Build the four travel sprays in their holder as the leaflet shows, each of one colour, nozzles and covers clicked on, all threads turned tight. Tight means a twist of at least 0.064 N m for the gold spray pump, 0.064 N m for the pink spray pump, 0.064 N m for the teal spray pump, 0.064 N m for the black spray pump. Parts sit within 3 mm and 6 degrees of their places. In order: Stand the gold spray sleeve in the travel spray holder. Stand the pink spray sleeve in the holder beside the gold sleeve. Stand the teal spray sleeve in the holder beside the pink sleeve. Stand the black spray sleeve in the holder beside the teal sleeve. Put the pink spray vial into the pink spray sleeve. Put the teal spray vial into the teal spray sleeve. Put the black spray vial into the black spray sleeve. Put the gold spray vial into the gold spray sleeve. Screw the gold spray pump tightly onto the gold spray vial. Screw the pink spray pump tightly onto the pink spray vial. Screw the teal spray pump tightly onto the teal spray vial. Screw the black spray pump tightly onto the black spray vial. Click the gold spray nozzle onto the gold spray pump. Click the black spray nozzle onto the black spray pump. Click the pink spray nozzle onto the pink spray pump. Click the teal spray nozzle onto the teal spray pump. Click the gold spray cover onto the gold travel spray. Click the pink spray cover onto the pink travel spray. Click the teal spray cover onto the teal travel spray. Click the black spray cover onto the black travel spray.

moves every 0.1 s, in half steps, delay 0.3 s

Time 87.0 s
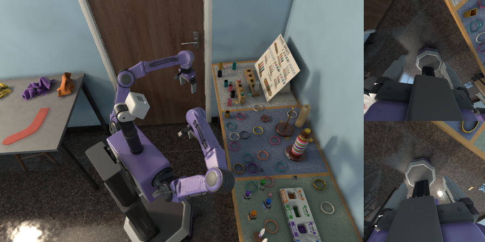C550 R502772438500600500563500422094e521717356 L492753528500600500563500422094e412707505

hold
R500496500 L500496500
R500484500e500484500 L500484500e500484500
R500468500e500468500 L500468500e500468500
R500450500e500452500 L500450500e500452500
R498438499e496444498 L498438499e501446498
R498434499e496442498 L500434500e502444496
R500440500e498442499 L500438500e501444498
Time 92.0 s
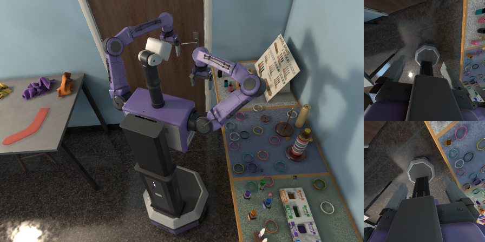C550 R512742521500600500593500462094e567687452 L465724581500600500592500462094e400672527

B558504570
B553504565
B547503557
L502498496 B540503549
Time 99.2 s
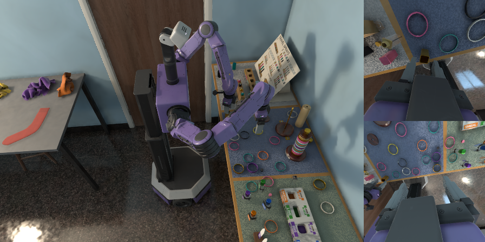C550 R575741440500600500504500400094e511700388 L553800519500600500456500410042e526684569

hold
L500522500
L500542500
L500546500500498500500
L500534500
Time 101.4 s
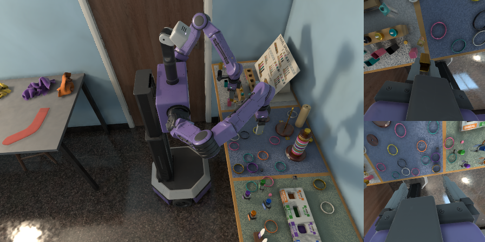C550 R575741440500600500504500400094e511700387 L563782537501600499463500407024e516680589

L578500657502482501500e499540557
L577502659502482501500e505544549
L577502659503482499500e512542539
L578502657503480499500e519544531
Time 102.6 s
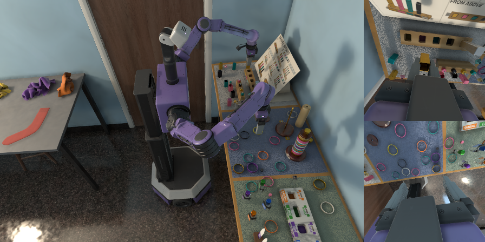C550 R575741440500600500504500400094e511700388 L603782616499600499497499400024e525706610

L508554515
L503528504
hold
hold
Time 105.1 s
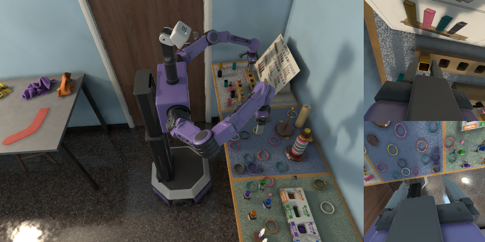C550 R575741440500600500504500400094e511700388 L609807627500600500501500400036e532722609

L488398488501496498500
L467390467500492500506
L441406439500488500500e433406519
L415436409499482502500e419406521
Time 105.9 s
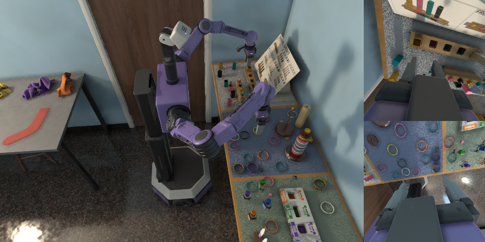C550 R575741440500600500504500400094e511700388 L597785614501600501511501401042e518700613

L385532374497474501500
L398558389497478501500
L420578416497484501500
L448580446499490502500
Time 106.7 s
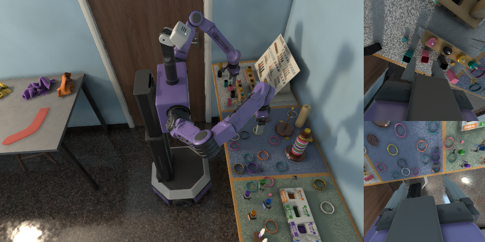C550 R575741440500600500504500400094e511700388 L568798583500600501532500405042e510686606

hold
hold
hold
L500522500500498500500e513514506
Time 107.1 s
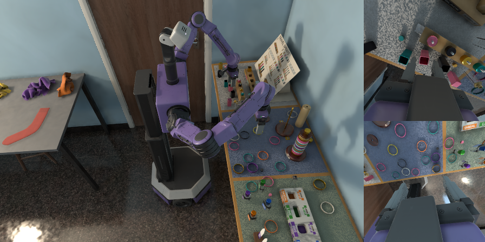C550 R575741440500600500504500400094e511700388 L567801582500600500532500405042e512687605

L499542502e524522505
L497548501e528522502
L499534502e521514499
L500518500e510506498
L500506500500500500460e504502500
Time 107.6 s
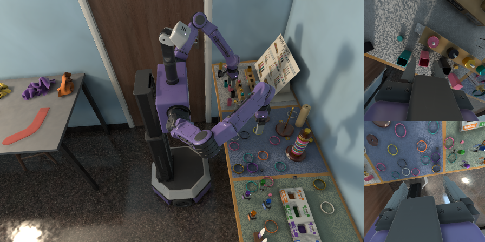C550 R575741440500600500504500400094e511700388 L567805582500600500533500406042e513688606

L500502500500500500460e501500498
L500500500500500500469
hold
L500496500
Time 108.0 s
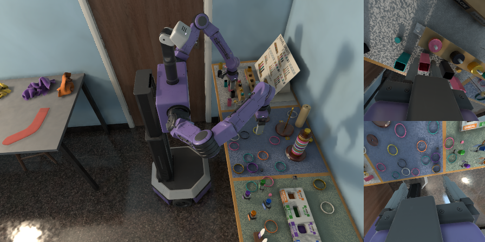C550 R575741440500600500504500400094e511700388 L567808582500600500533500406025e516690606

L500476500
L500448500
L502412501
L505384504e433464515
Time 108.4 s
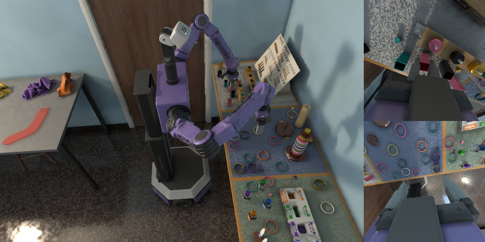C550 R575741440500600500504500400094e511700388 L567807582500600500533500406024e516690605

L526370519499506502500
L553372538499512502500
L589398564499520502500
L617432584500524500500
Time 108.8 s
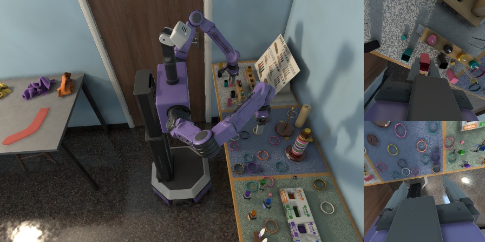C550 R575741440500600500504500400094e511700388 L567793583501600500533500405024e509685606

L633470597500528500500e572560512
L640504602500530500500e590578505
L634548599501530498500e603596498
L623586591501526498500e605610488
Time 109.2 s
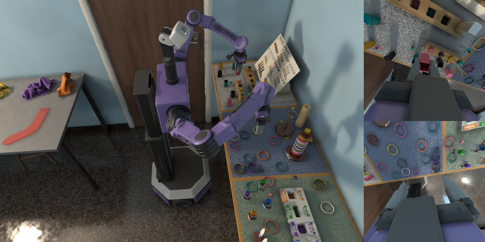C550 R575741440500600500504500400094e511700388 L585777595500600500520500402024e509688609

L594606569501520498500
L563606545501514498500
L533584524
L513558510
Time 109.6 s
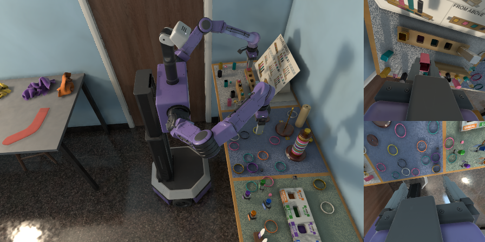C550 R575741440500600500504500400094e511700388 L603785608499600499506499400024e522700609

L503530504
L500514500501500498500
hold
hold
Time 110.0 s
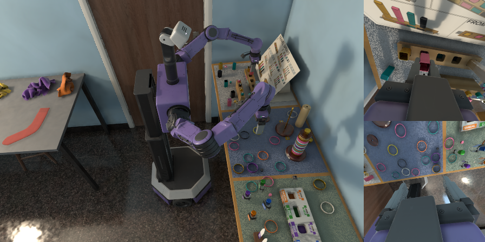C550 R575741440500600500504500400094e511700388 L609798613500600500501500400024e531713607

hold
hold
L497504501500500500506
L496510503
L496524503
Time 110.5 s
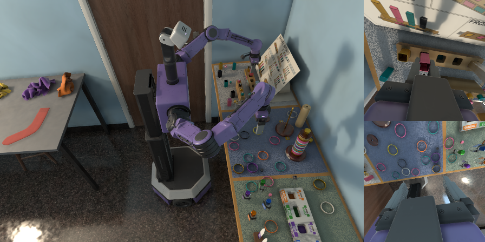C550 R575741440500600500504500400094e511700388 L609799613500600500502500400024e531713607

L497534501
L498538499
L500536500
L500524500
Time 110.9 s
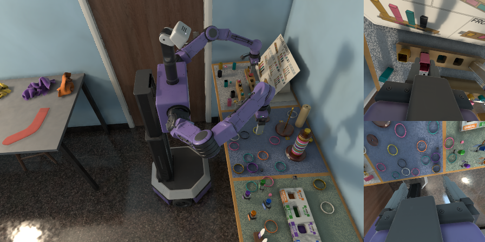C550 R575741440500600500504500400094e511700388 L609801613500600500502500400025e532714607

hold
hold
hold
L500500500500500500511
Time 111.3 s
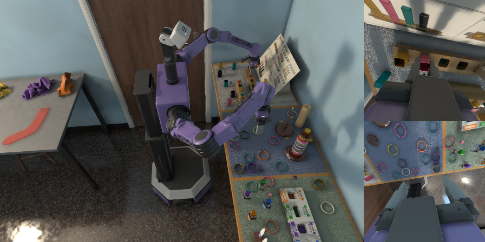C550 R575741440500600500504500400094e511700388 L609806613500600500502500400025e533716607

hold
hold
hold
L500488500
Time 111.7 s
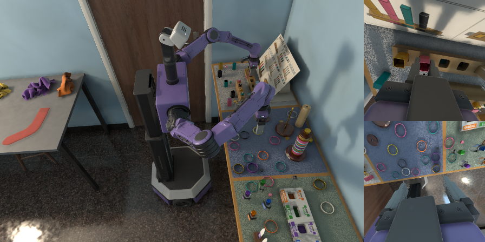C550 R575741440500600500504500400094e511700388 L609807613500600500501500400036e533716607

L500470500
L498442499
L495416497e476460509
L477414492500500500506
L451432481
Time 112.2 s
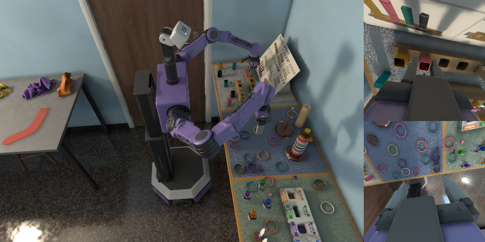C550 R575741440500600500504500400094e511700388 L609804613500600500502500400036e532714607

L417462469502498501500
L386484457500496500500
L361498447499496502500e401436541
L349508444499494502500e397446540
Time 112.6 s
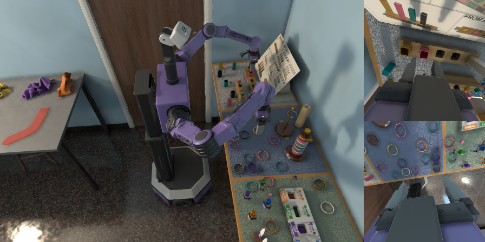C550 R575741440500600500504500400094e511700388 L606792612500600500502500400042e527708609

L348526443
L352548443499496502500
L373560451499496502500
L401552462e465490508
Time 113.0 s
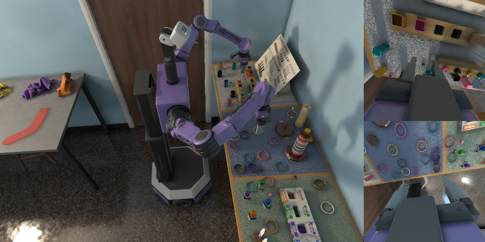C550 R575741440500600500504500400094e511700388 L583791603501600501504501400042e508695616

L438536477e481498507
L468518487e490502506
Le497500501
L496502498499500502500
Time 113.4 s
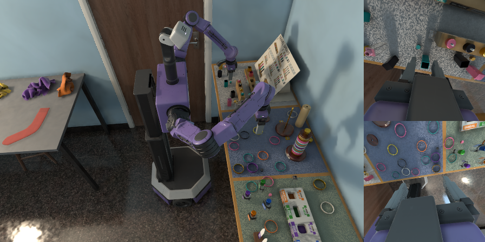C550 R575741440500600500504500400094e511700388 L563799596501600501506501400042e500692618

hold
hold
L502522501
L501542503
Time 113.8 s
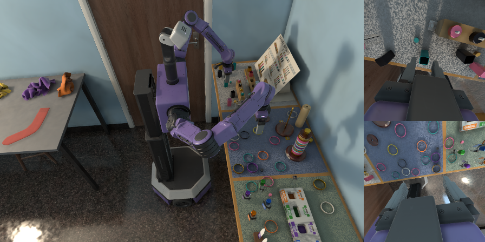C550 R575741440500600500504500400094e511700388 L560801595500600500506500400042e500692618

L501546503
L502534501
hold
L500506500498500499460
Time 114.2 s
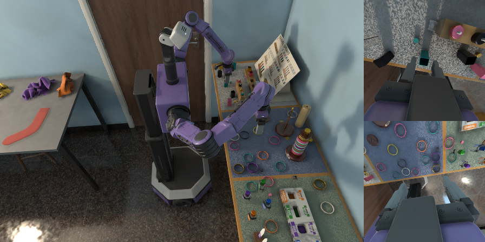C550 R575741440500600500504500400094e511700388 L560805595500600500506500400042e503694618

L500502500498498499460
L500500500500498500466
hold
L500498500
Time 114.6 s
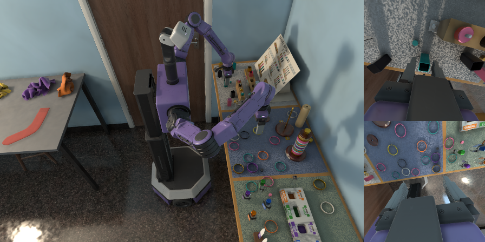C550 R575741440500600500504500400094e511700388 L560808595500600500506500400025e505695618

L500482500
L500458500
L506422501e457476502
L517396501500502500500e453472500
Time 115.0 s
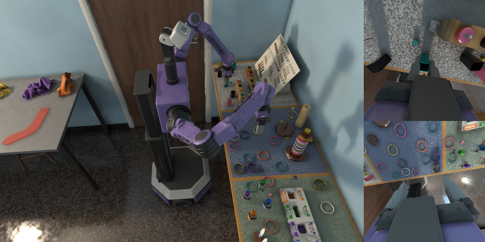C550 R575741440500600500504500400094e511700388 L560808595500600500507500400024e505694618

L549386503e475478492
L583392506500504500500e511486481
L618420507e558502470
L642452510500504500500e592518464
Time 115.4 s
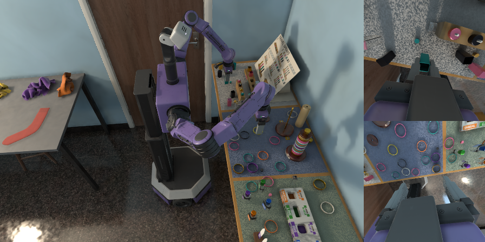C550 R575741440500600500504500400094e511700388 L561798595500600500507500400024e499691618

L655480509500504500500e614534457
L657502510499506497500e621550451
L644532509499506497500e617566449
L625560506e606580453
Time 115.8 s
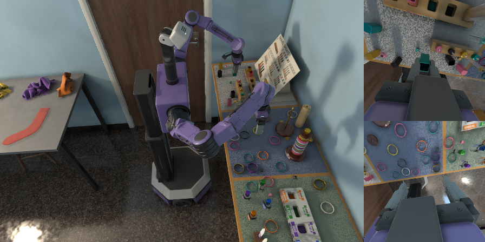C550 R575741440500600500504500400094e511700388 L581782597499600500505500400024e510691612

L590580505e583578464
L557584505e558566476
L527568504e531544490
L510548502
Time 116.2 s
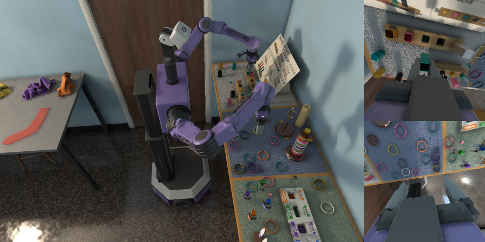C550 R575741440500600500504500400094e511700388 L602786598499600499502499400024e525700605

L502526501
hold
hold
hold
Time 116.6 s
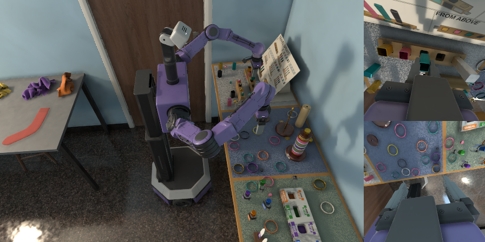C550 R575741440500600500504500400094e511700388 L609798598500600499502499400024e533709602

hold
hold
L497504501502502501506
L499510502
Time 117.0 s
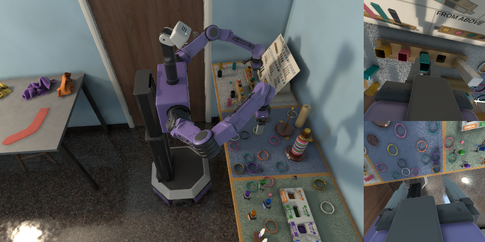C550 R575741440500600500504500400094e511700388 L610799598500600500502500400024e533710602

L499522502
L499532502
L499536502
L499534502
L500522500
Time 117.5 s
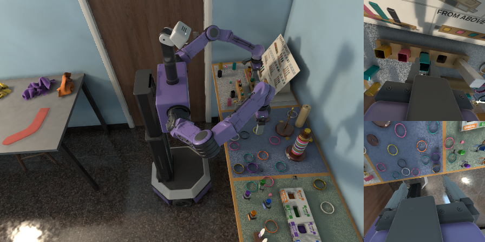C550 R575741440500600500504500400094e511700388 L609800598500600500501500400025e533710602

hold
hold
hold
L499500502500500500511
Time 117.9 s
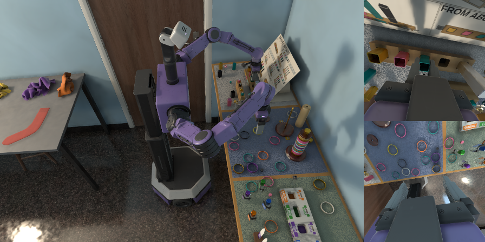C550 R575741440500600500504500400094e511700388 L609806599500600500501500400025e535713602

hold
hold
L498500499
L498496499
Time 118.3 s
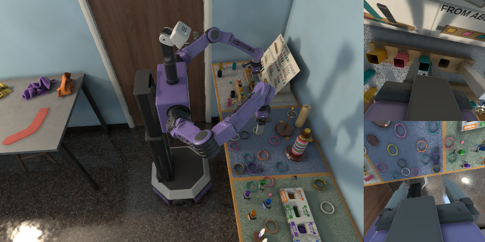C550 R575741440500600500504500400094e511700388 L609806598500600500501500400036e535713602

L500478500
L498452499
L492418494500498500500
L480394482500496500506
L453396460500490500500e447422508
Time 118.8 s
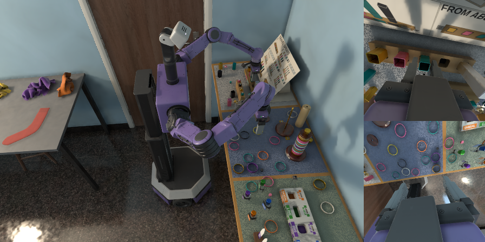C550 R575741440500600500504500400094e511700388 L609806599500600500501500400036e534712602

L422418436500484500500e437414508
L394452414499478502500e429414504
L379478400499474502500e431418492
L371494394499472502500e435424483
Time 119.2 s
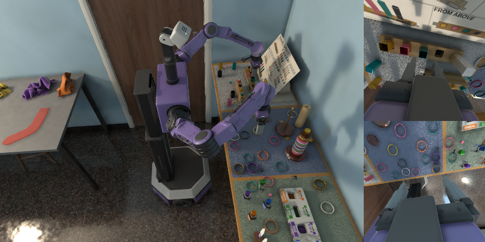C550 R575741440500600500504500400094e511700388 L607791596500600500503500400042e529703602

L369502394499472502500e440430472
L380522403499474502500e458444467
L396546420499478502500
L429570444499484502500
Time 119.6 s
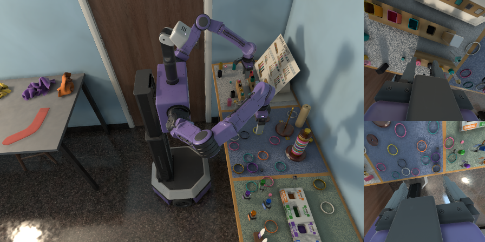C550 R575741440500600500504500400094e511700388 L588785581501600500517500401042e518689602

L458582467
L482572487
L494552495
L498528499
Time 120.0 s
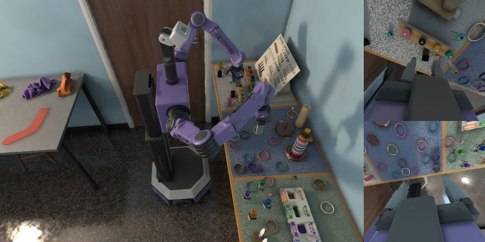C550 R575741440500600500504500400094e511700388 L571790567500600501529501404042e513681596

hold
hold
hold
hold
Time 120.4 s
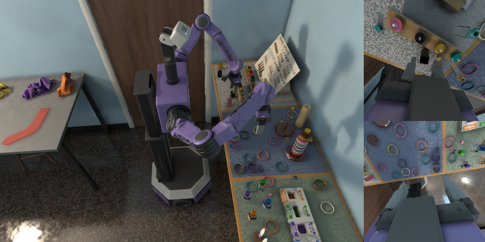C550 R575741440500600500504500400094e511700388 L569800565500600500531500405042e519684593

L500522500
L500542500498498499500e523520498
L498546499e527522495
L500534500e519518498
L500518500e510508498
